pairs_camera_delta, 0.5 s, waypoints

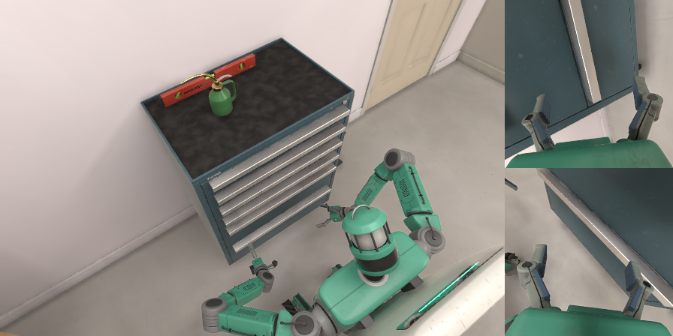R 366 265 1680, -74 20 65, 26 -80 54, 112. L 9 463 1642, -25 -38 89, 32 84 44, 115. Base. Camera 2039, -8 -58 -81

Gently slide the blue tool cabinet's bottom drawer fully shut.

R: position x=+0 y=+0 z=+0 rotation rx=+0.1 ry=-0.1 rz=+0.1 | L: position x=+2 y=+0 z=+1 rotation rx=+0.2 ry=+0.0 rz=+0.0 grip=-1 | base forward=+0 left=+0 turn_left=+0.0
